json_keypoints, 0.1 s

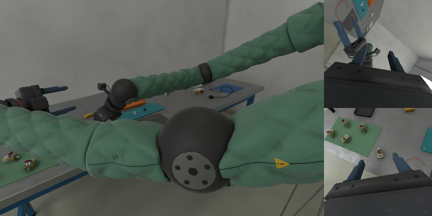R 923 -235 130, 67 -22 -71, -32 -95 0, 80. L 975 -164 267, -46 -88 -13, 29 -29 91, 60. Camera 619 333 463, 7 -90 -43, -100 -5 -5
{"right": {"points": [842.6, -208.6, 214.7, 939.0, -187.9, 129.9, 907.2, -283.0, 129.8]}, "left": {"points": [1030.3, -58.4, 282.2, 986.6, -175.2, 303.4, 963.5, -152.3, 230.1]}}

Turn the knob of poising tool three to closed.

{"done": true}
